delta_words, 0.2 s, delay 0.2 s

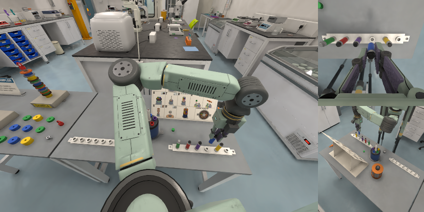R 251 430 242, 0 100 1, 100 0 -8, 16. Base. Camera 581, 0 71 71, 100 0 0

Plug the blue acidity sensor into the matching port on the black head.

R left 71 up 43 away 34 tipaway 0 close 16 B500500500
